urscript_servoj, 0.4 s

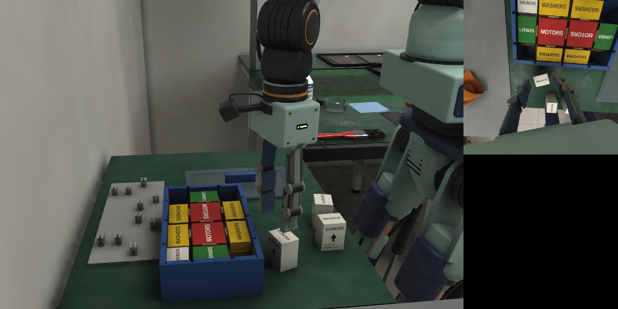R joints -21 41 13 118 -22 23 31, 391 224 868, 1 0 -100, 34 -94 0, 54. Torso joints 429. Camera 530 822 1217, -10 -92 -39, -99 11 0
servoj([-0.3593, 0.7115, 0.2318, 2.0520, -0.3899, 0.4088, 0.5484])
rq_move(155)
set_torso([0.429])

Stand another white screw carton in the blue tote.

servoj([-0.3773, 0.7330, 0.2134, 2.0827, -0.4022, 0.3596, 0.5598])
